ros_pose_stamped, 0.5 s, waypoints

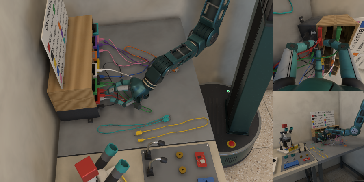R 511 356 97, 96 9 -26, 27 -53 80, 32, tips 0 -24 152, 21 12 152, -21 12 152. Base. Camera 245 1081 1058, 13 -61 -78, -99 -14 -6
pose: {position: {x: 0.5109, y: 0.3558, z: 0.0975}, orientation: {x: 0.682, y: 0.408, z: 0.549, w: 0.259}}
gripper: {position: 0.0317}
thumb: {thumb_x: 0.0000, thumb_y: -0.0241, thumb_z: 0.1519}
index: {index_x: 0.0210, index_y: 0.0121, index_z: 0.1522}
middle: {middle_x: -0.0208, middle_y: 0.0120, middle_z: 0.1525}
base: {forward: 0.0000, left: 0.0000, turn_left: 0.000}

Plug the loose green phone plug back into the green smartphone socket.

pose: {position: {x: 0.5237, y: 0.3598, z: 0.0908}, orientation: {x: 0.682, y: 0.410, z: 0.550, w: 0.254}}
thumb: {thumb_x: 0.0000, thumb_y: -0.0237, thumb_z: 0.1519}
index: {index_x: 0.0208, index_y: 0.0120, index_z: 0.1522}
middle: {middle_x: -0.0205, middle_y: 0.0118, middle_z: 0.1524}
base: {forward: 0.0002, left: 0.0000, turn_left: -0.001}
